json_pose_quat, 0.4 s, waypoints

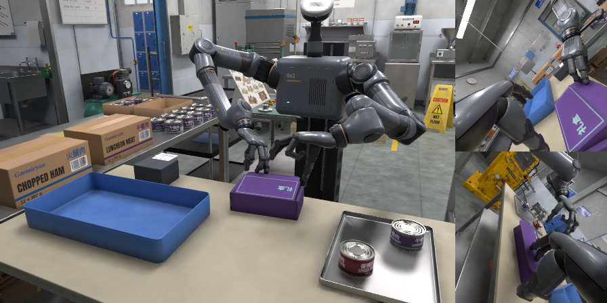R 553 -20 929, 37 5 -93, 43 88 22, 67, tips 17 8 124, 29 102 125, 6 82 125, -13 40 66. L 681 157 1015, 32 -43 -85, -22 84 -50, 90, tips 17 6 124, 28 -100 125, 6 -100 125, -13 -40 67. Base. Camera 1543 489 1371, -80 -50 -32, -52 85 -2
{"right": {"position": [0.553, -0.020, 0.929], "rotation": [0.177, 0.238, 0.952, 0.069], "gripper": 0.067, "thumb": [0.017, 0.008, 0.124], "index": [0.029, 0.102, 0.125], "middle": [0.006, 0.082, 0.125], "ring": [-0.013, 0.040, 0.066]}, "left": {"position": [0.681, 0.157, 1.015], "rotation": [0.132, -0.147, 0.949, -0.245], "gripper": 0.090, "thumb": [0.017, 0.006, 0.124], "index": [0.028, -0.100, 0.125], "middle": [0.006, -0.100, 0.125], "ring": [-0.013, -0.040, 0.067]}, "base": [0.000, 0.000, 0.000]}

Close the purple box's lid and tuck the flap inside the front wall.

{"right": {"position": [0.568, -0.016, 0.973], "rotation": [0.179, 0.242, 0.951, 0.069], "gripper": 0.059, "thumb": [0.017, 0.013, 0.124], "index": [0.028, 0.101, 0.125], "middle": [0.006, 0.074, 0.125]}, "left": {"position": [0.697, 0.148, 1.006], "rotation": [0.128, -0.151, 0.961, -0.195], "gripper": 0.089, "index": [0.029, -0.099, 0.124]}, "base": [0.000, 0.000, -0.001]}
